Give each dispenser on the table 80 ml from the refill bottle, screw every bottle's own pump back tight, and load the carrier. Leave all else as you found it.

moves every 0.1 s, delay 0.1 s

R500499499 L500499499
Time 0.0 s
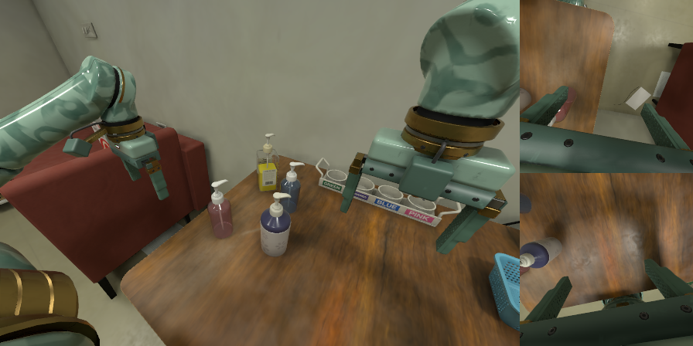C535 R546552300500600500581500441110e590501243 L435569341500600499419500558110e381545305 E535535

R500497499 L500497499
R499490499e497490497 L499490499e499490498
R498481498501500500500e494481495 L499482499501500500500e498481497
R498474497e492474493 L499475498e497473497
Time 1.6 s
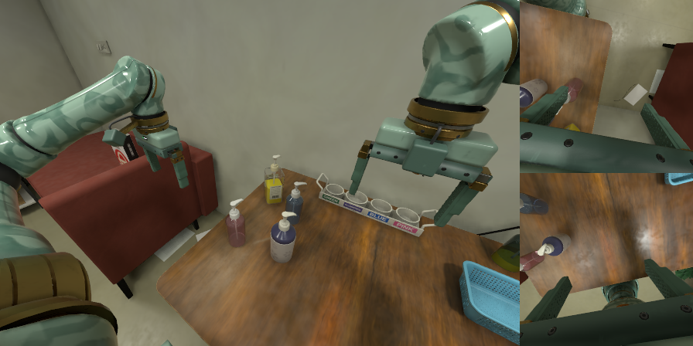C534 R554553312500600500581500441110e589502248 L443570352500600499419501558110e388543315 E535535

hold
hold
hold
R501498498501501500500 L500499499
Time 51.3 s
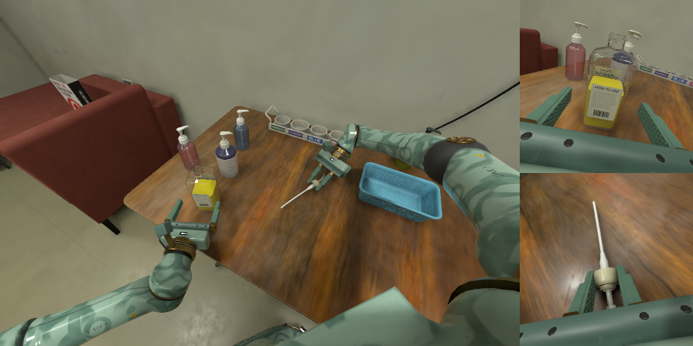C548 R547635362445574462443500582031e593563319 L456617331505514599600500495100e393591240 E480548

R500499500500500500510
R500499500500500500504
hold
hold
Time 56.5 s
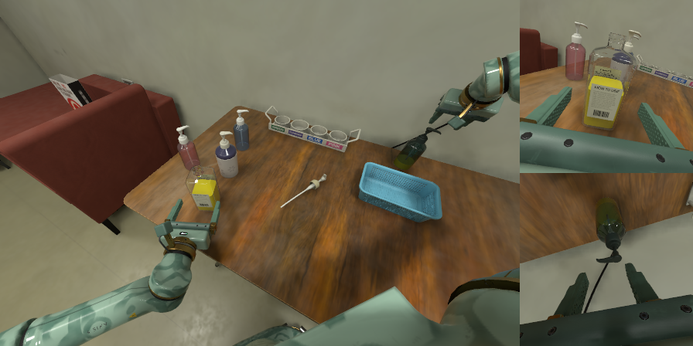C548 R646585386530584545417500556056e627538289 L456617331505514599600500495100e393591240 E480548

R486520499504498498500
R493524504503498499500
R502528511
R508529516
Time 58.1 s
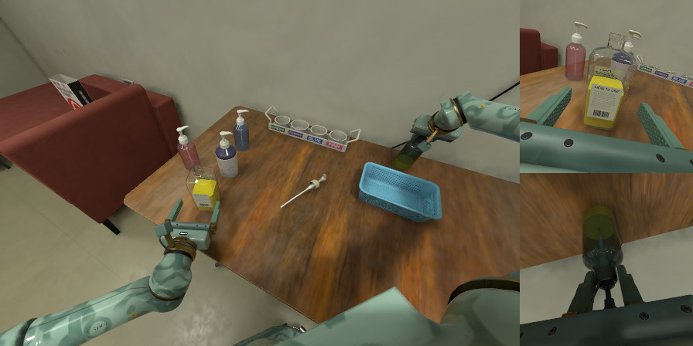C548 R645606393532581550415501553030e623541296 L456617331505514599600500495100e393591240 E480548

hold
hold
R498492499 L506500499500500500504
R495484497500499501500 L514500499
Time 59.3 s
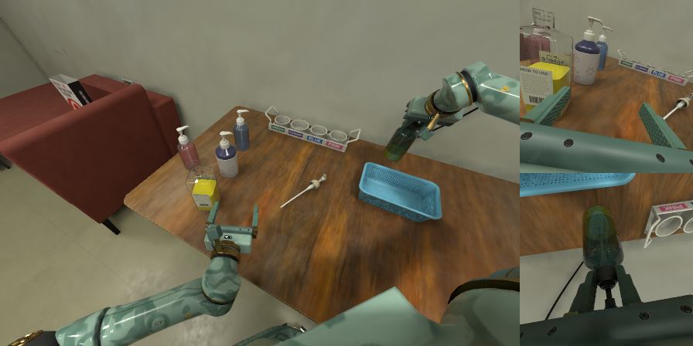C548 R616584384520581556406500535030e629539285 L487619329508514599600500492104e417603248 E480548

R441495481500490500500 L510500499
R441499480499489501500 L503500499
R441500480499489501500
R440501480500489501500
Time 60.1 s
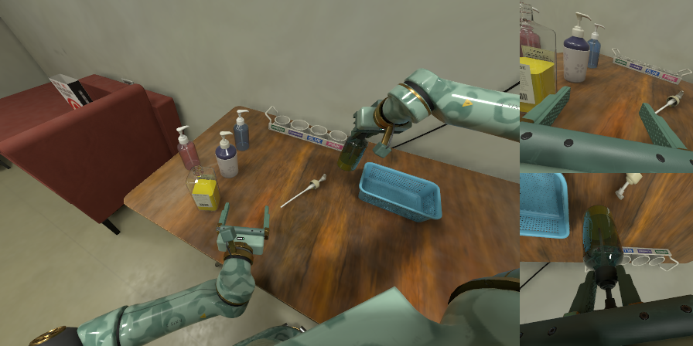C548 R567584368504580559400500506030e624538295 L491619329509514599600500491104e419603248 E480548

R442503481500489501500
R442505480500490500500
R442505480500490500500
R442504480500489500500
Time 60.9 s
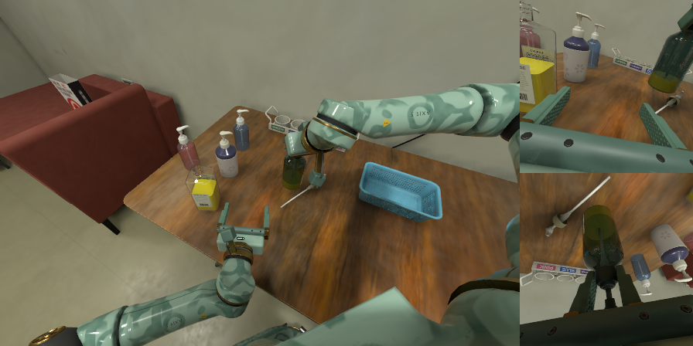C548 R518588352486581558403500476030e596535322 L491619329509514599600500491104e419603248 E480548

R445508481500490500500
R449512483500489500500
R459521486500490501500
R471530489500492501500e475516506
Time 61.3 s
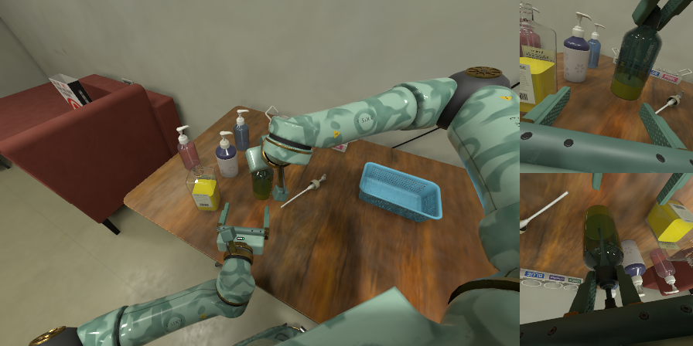C548 R498591346479581555407501464030e580537329 L491619329509514599600500491104e419603248 E480548

R486531494500495501500e485509503
R495526498e491498502
R501517500499499500500e495495501
R501508500e498494501
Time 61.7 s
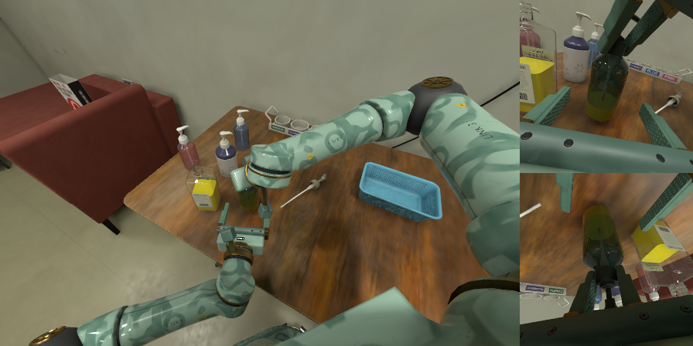C548 R490605343474580553410500457030e572540331 L491619329509514599600500491104e419603248 E480548

Re499498500
hold
hold
hold
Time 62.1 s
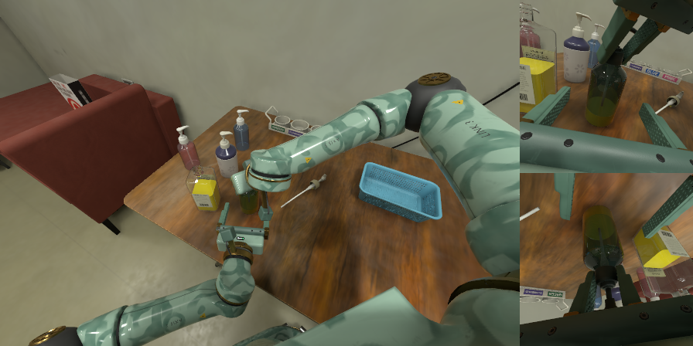C548 R490606343474581553410500456030e571540331 L491619329509514599600500491104e419603248 E480548

R501500500500500500540
R501500499500500500540
R500499499501500500540
R500499499501500500523
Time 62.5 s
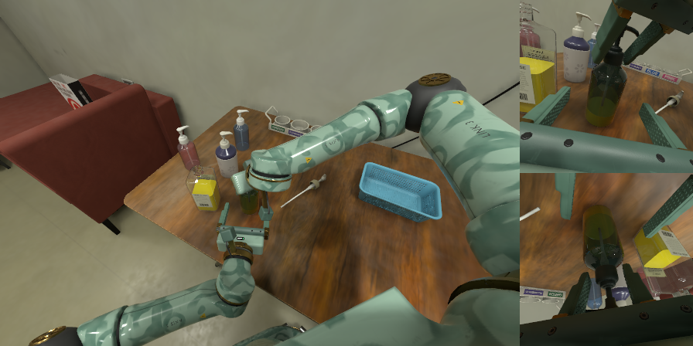C548 R490606343474581553410500456072e571540331 L491619329509514599600500491104e419603248 E480548

R500500500500500500500
hold
hold
hold
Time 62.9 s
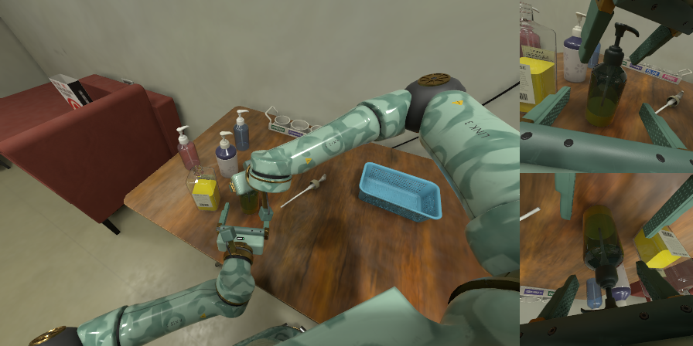C548 R490606343474581553410500456086e571540331 L491619329509514599600500491104e419603248 E480548

R500499499
R500499499499502500500
R500499499498506499500
R501500500495514498500
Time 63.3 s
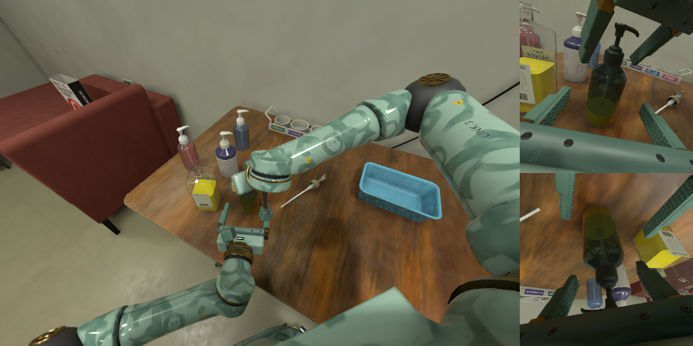C548 R490606343475581553409499458086e570540331 L491619329509514599600500491104e419603248 E480548

R501500500492522498500e477492503
R501500500488530498500e471489503
R501500499486536498500 L500499500
R501500499485539500500 L500499504
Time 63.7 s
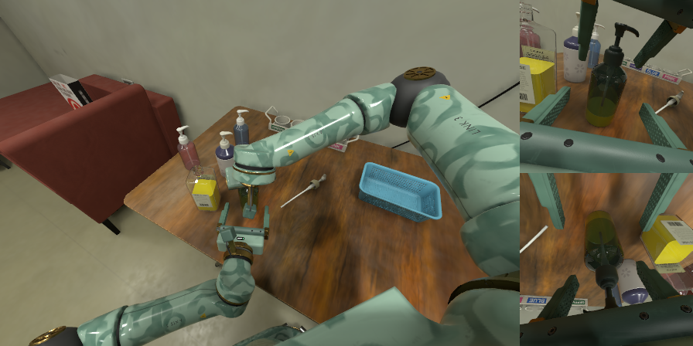C548 R490606343495589546400498492086e560537332 L491619329509514599600500491104e419603248 E480548

R501500499485539502500 L501500509
R501500499485539505500 L502501518
R500501498486539507500 L502502527500501500479
R500501499488539509500 L502503533
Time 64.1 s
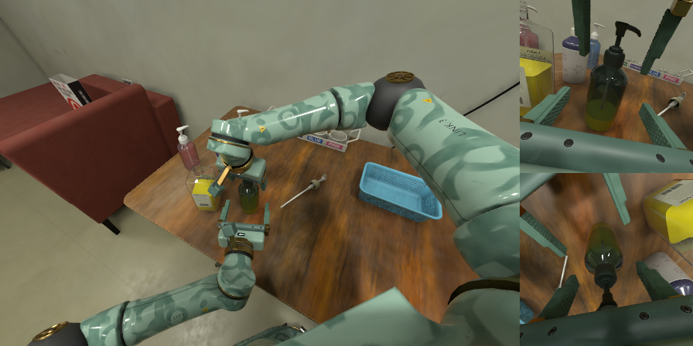C548 R491606342510597523412498548086e557542332 L491620335509514599600500491104e421602253 E480548

R500500499489540510500 L503503533
R500500499492540509500 L503502526
R500500499494540508500 L502501517
R499500500497538506500 L501501507
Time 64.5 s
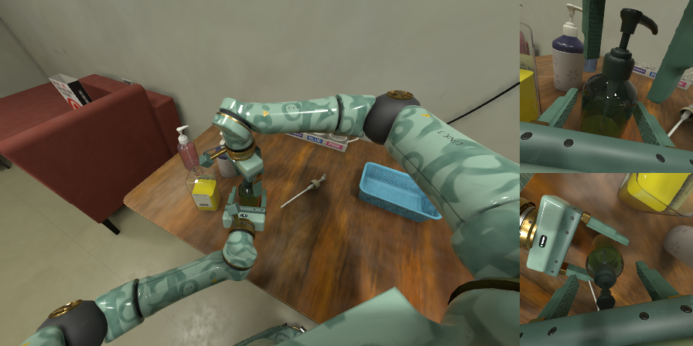C548 R490606342504600503454499589086e561550331 L492621347509514599600500491083e426599258 E480548

R500500500499535504500 L500500502500500500474
R500500500500527502500
R500500499500518501500
R500500499500509500500
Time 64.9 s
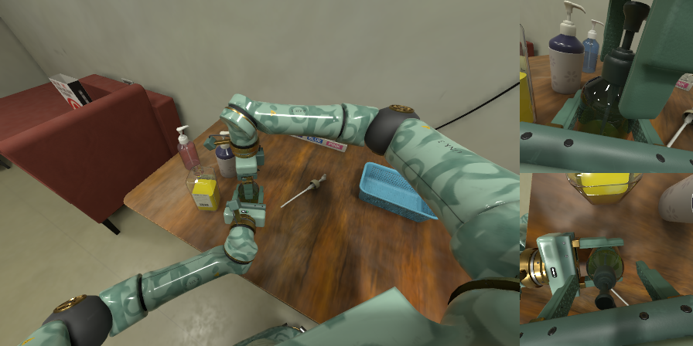C548 R490607342500600500495500600086e562554330 L492621348509514599600500491062e426599259 E480548

hold
hold
hold
hold
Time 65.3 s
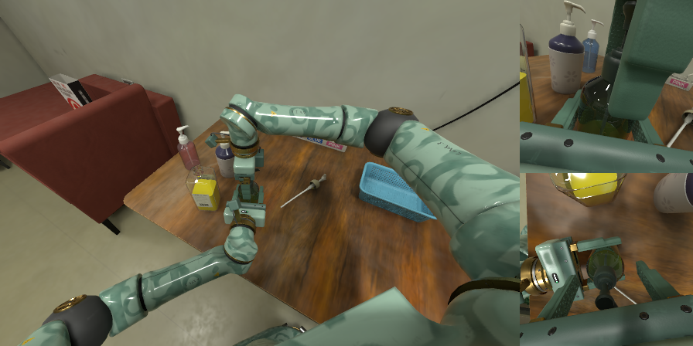C548 R490607342500600500503500600086e562554330 L492621348509514599600500491062e426599259 E480548

R499500499
R499501499
hold
hold
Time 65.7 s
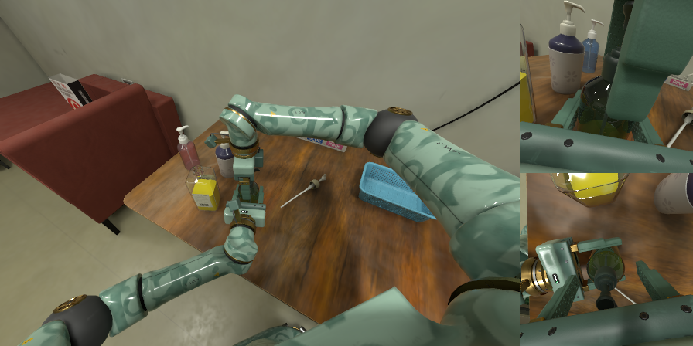C548 R490607342500600500503500600086e562555330 L492621348509514599600500491062e426599259 E480548

R500499499500500500460
R500499499500500500460
R500500499500500500460
R500500500500500500477
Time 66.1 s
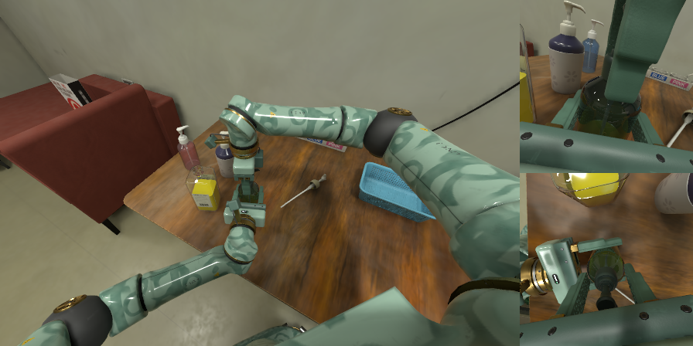C548 R490607341500600500503500600032e562555330 L492621348509514599600500491062e426599259 E480548

hold
hold
hold
hold
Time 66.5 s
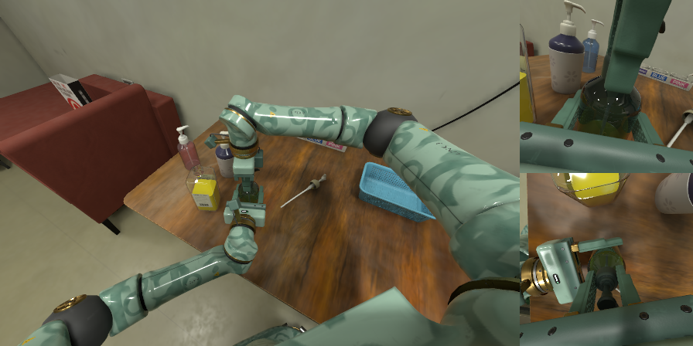C548 R490607341500600500503500600029e562555330 L492621348509514599600500491062e426599259 E480548

R500500500500478500500
R500500500500455500500
R501500500501443500500
R501500500501441500500
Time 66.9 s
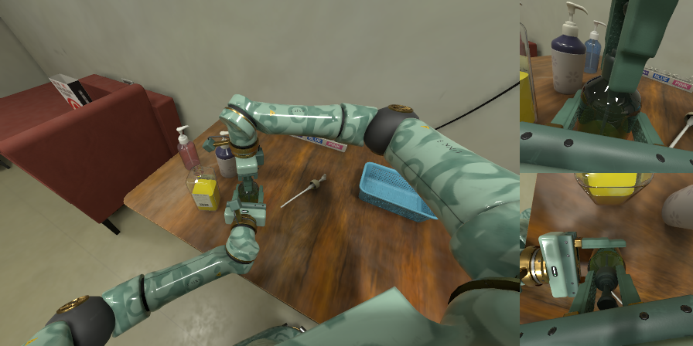C548 R490607342500600499465500594029e562551331 L492621349507513599600500493062e427599259 E480548

R500500500501442500500
R500500500500444500500
R500500500500445500500
R500500501501444500500
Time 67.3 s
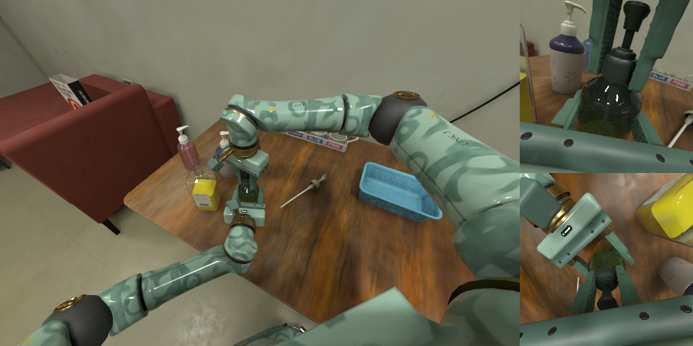C548 R490607341500600500412500547029e562547332 L492621349509514599600499491062e426599259 E480548

R500500500501444500500 L501500498500500501500
R500500501500445500500
R499500501500445500500
R499501500501444500500
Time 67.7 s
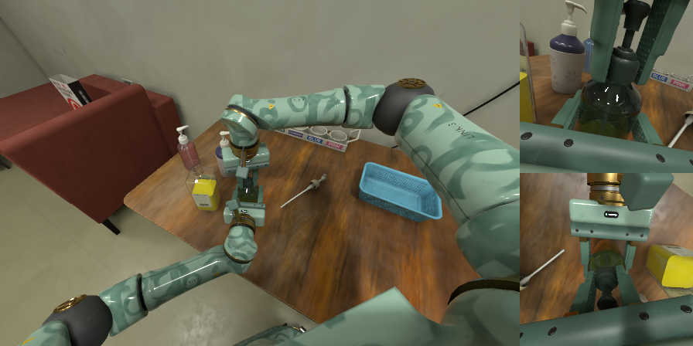C548 R490607341500600499408499460029e562541332 L492621349509514599600499491062e426599259 E480548

R499501500501444500500
R499501500500444500500
R499500500500444500500
R499500500500444500500
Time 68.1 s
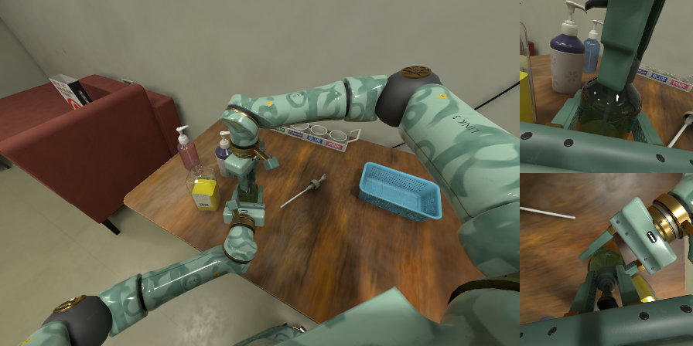C548 R490607342500600500456500410029e561537332 L492621349509514599600499491062e426599259 E480548

R498500500500444500500
R498500500500444500500
R498500499500444500500
R499500499500445500500
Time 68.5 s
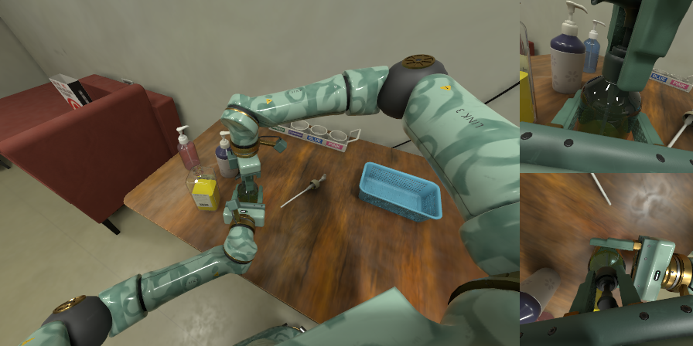C548 R490606342500600500543500410029e560533332 L492621348509513599600499491062e426599259 E480548

R499500499500444500500
R499500499500444500500
R499500498500444499500
R499500498500444499500
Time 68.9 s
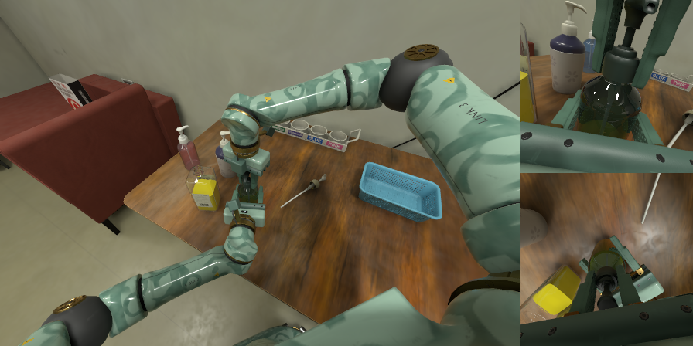C548 R490606342499600500591501459029e559530332 L492621348509514599600499491062e426599259 E480548

R499500498500444500500
R500500499499448500540
R500501499500466499540
R500500500500487500538
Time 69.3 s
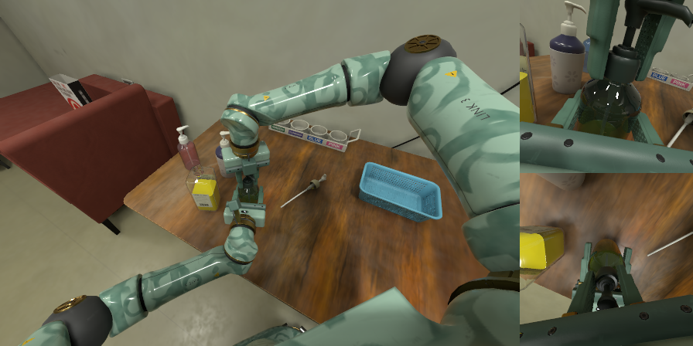C548 R490606342500600500593500535048e558527331 L492621348509514599600500491062e426599259 E480548

R500499499500498500500
hold
R500500499
hold
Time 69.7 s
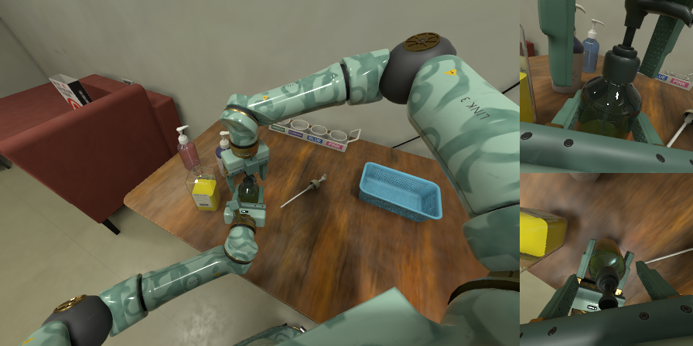C548 R490606342500600500589500546086e558527331 L492621348509514599600500491062e426599259 E480548

hold
hold
R500499500500523500500
R500499500500545500500
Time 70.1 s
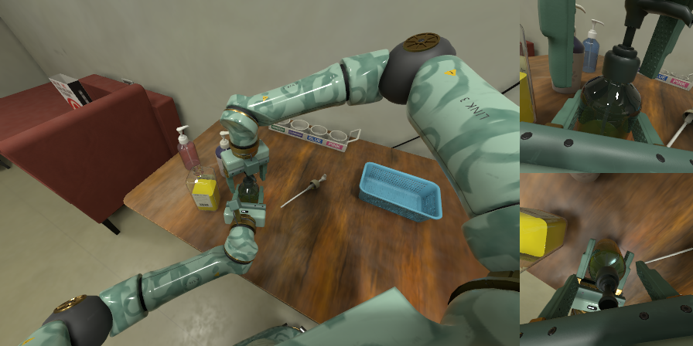C548 R490607342500600500589500546086e558527331 L492621348509514599600500491062e426599259 E480548

R500500500501555500500
R500500499501557500500
R500500499500557500500
R500499499500557500500
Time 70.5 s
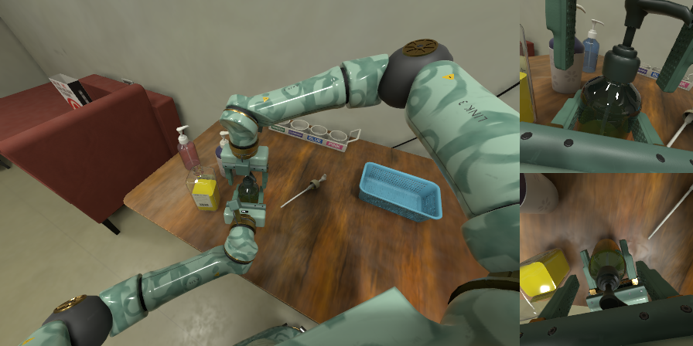C548 R490607342500600501597500476086e558529332 L492621348509514599600500491062e426599259 E480548

R500499500501556500500
R500500500501556500500
R501500500500556500500
R500499499500557500500
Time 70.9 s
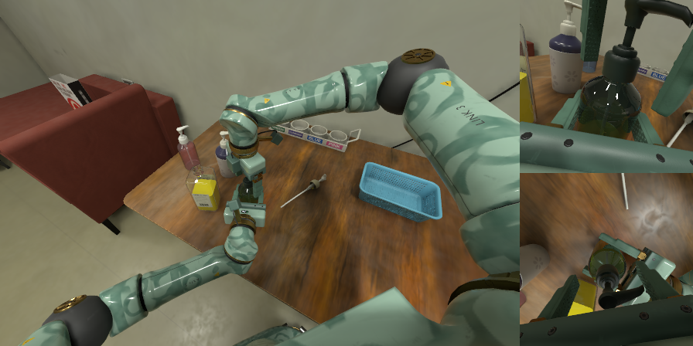C548 R490607342500600501540500408086e560533332 L492621348509514599600500491062e426599259 E480548

R500500499501556500500
R500499499501556500500
R500500500500556500500
R500500500500556500500
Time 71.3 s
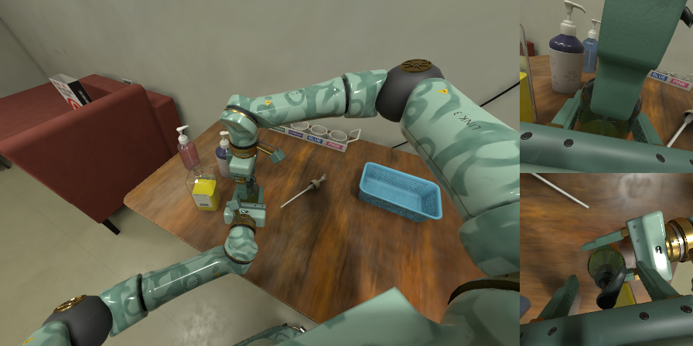C548 R490606341500600500470500405086e561536332 L492621348509514599600500491062e426599259 E480548

R500500500501556500500
R500499500501556500500
R500499499500557500500
R500499499500556500500
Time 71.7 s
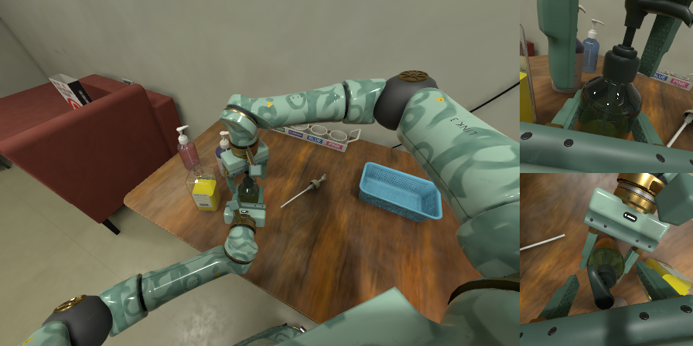C548 R490606342500600500406500467086e562541332 L492621348509514599600500491062e426599259 E480548

R500500499501556500500
R500500500501556500500
R500500500500557500500
R500500500500556500500
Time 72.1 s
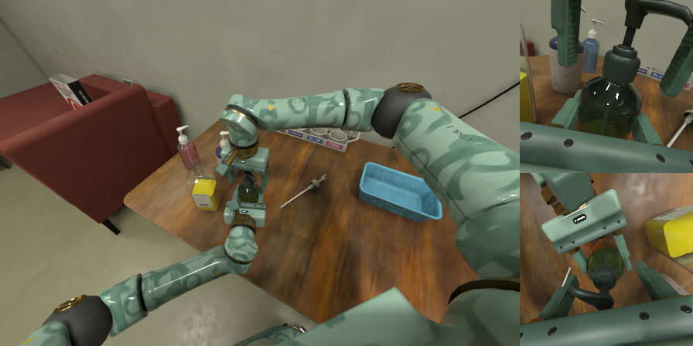C548 R490606342500600501411499546086e562546332 L492621348509514599600500491062e426599259 E480548

R500500499500556500500
R500500499500556500500
R500499499500556500500
R499499500501552500500
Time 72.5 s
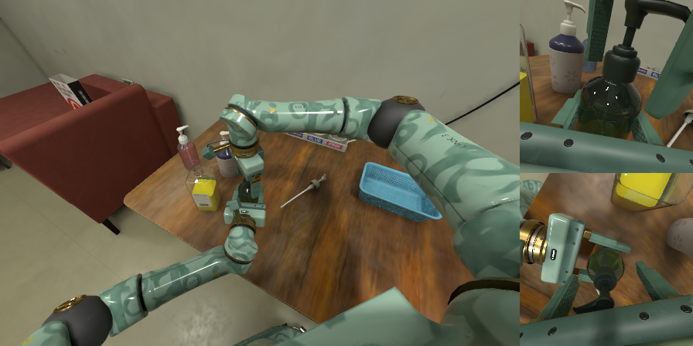C548 R490606342500600500473500596086e562551331 L492621348509514599600500491062e426599259 E480548

R500500500500533500500
R500500499500513500500
hold
R500499499500499500460
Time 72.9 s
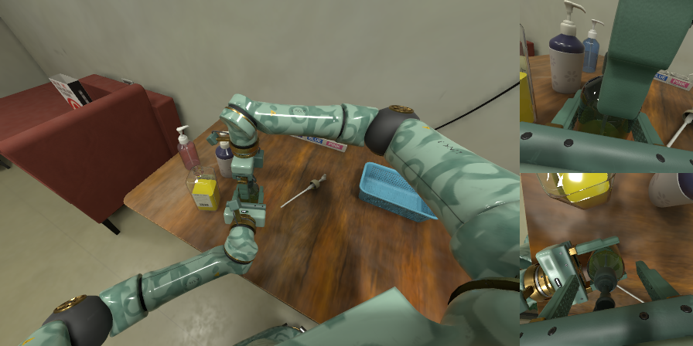C548 R490607342500600500513500599086e562554330 L492621348509514599600500491062e426599259 E480548

R500500500500499500460
R500500500500500500460
R500500499500500500472
R500499499
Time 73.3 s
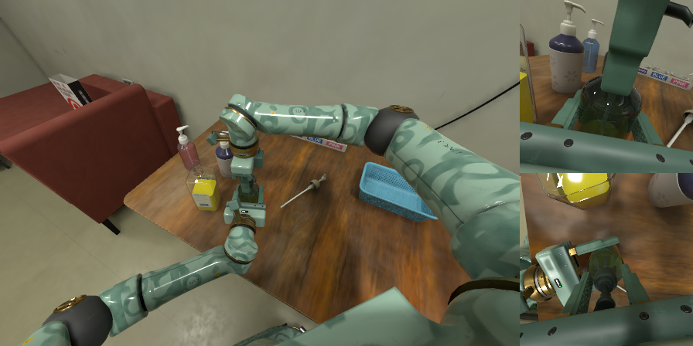C548 R490607342500600500513500599031e562554330 L492621348509514599600500491062e426599259 E480548

hold
hold
hold
R500499500500477499500
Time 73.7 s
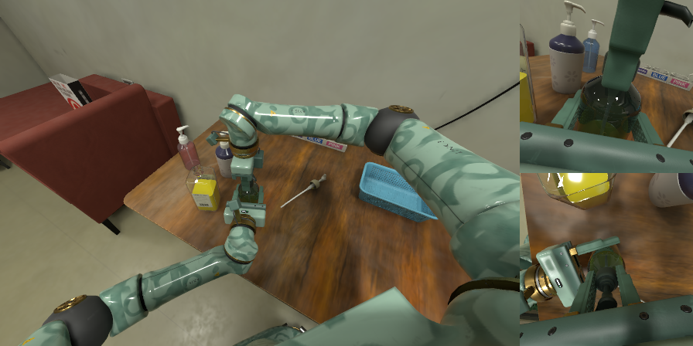C548 R490607341500600500513500599029e562554330 L492621348509514599600500491062e426599259 E480548

R500499500500454499500
R501499500500444500500
R501499500500444500500
R501499500500444499500
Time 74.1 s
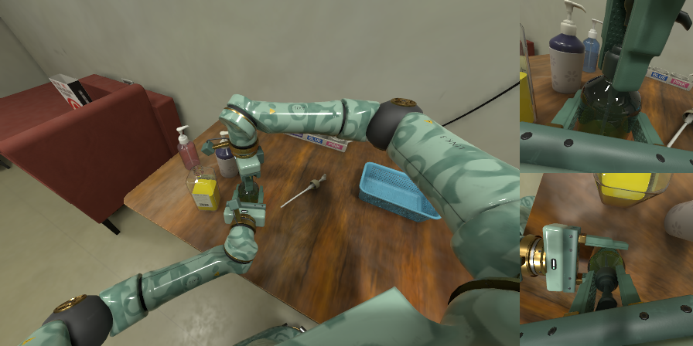C548 R490606341500600500462500592029e562550331 L492621349509515599600500491062e426599259 E480548

R500499501500444499500
R500499501500443499500
R500500501500443499500
R500500501500443499500
